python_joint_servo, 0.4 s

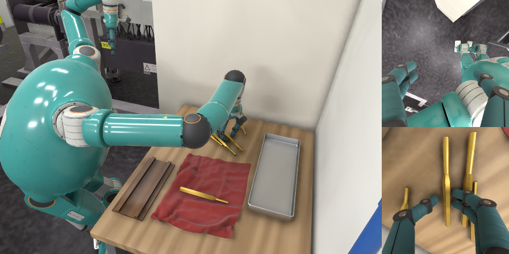R joints 111 56 -73 83 -85 92 36, 581 -157 897, 0 0 -100, -96 -28 0, 25, tips 0 -22 145, 12 21 147, -12 20 146. L joints 103 128 -28 134 -30 113 -39, 197 327 1101, -10 -1 -99, -1 -100 1, 106, tips 0 62 145, 12 -61 146, -12 -61 146. Torso joints 386. Base. Camera 209 -950 1583, 21 77 -60, 97 -26 1
right.servo_j([1.945, 0.976, -1.270, 1.454, -1.485, 1.610, 0.631])
right.gripper.move(0.025)
right.move_thumb(0.000, -0.022, 0.145)
right.move_index(0.012, 0.021, 0.147)
right.move_middle(-0.012, 0.020, 0.146)
left.servo_j([1.806, 2.237, -0.488, 2.333, -0.526, 1.964, -0.676])
left.gripper.move(0.106)
left.move_thumb(0.000, 0.062, 0.145)
left.move_index(0.012, -0.061, 0.146)
left.move_middle(-0.012, -0.061, 0.146)
torso.move(0.386)
base.move(0.000, 0.000, 0.000)

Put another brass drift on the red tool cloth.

right.servo_j([1.944, 0.977, -1.270, 1.455, -1.486, 1.609, 0.631])
right.gripper.move(0.017)
right.move_thumb(0.000, -0.018, 0.145)
right.move_index(0.012, 0.016, 0.147)
right.move_middle(-0.012, 0.015, 0.147)
left.gripper.move(0.107)
left.move_thumb(0.000, 0.063, 0.145)
left.move_index(0.012, -0.061, 0.147)
